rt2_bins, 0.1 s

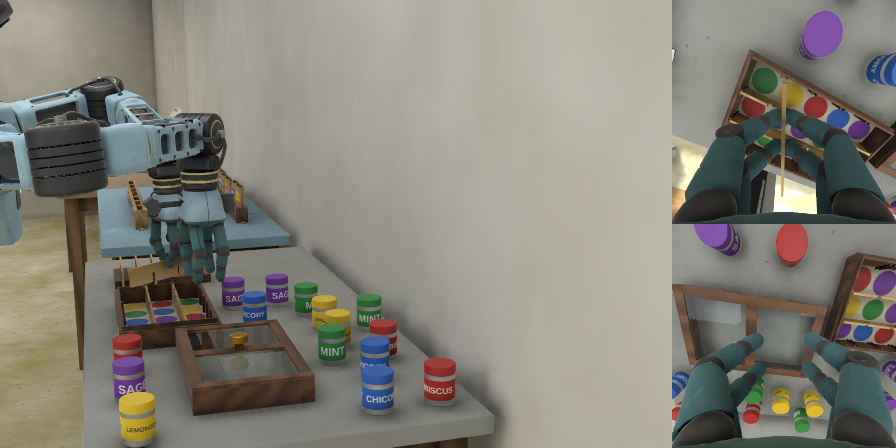R 381 -291 160, 0 0 -100, 0 100 0, 41, tips 19 -29 131, 19 29 131, -19 29 131, -19 -29 131. L 405 13 112, 4 1 -100, 32 -95 0, 0, tips 19 7 131, 19 -7 131, -19 -8 130, -19 6 130. Base. Camera 25 -1636 502, 39 90 -19, 91 -40 -1

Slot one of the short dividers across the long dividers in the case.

0 128 128 128 128 128 128 160 128 128 128 128 128 128 128 128 128 128 128 128 125 112 128 128 128 113 255 128 128 128 128 128 128 128 128 128 128 128 128 128 128 128
